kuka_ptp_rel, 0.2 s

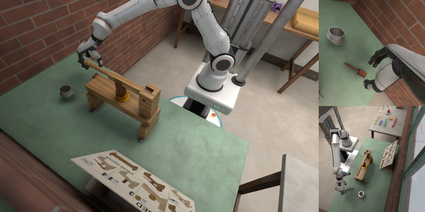R joints 67 36 86 -14 31 1, 353 -656 88, -5 9 -100, 32 -94 -10, 62, tips 21 25 176, 34 108 178, 9 108 178, -14 57 94, -30 56 84. Torso joints 413. Base. Camera 850 11 757, -56 -22 -80, -49 86 11

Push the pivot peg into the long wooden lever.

PTP_REL {A1 -0.05, A2 1.30, A3 0.84, A4 0.91, A5 -3.00, A6 1.09}
GRIP(50.3)
SET_thumb({thumb_x -0.1, thumb_y 7.4, thumb_z 0.0})
SET_index({index_x 0.0, index_y -8.3, index_z 0.0})
SET_middle({middle_x 0.0, middle_y -7.7, middle_z 0.0})
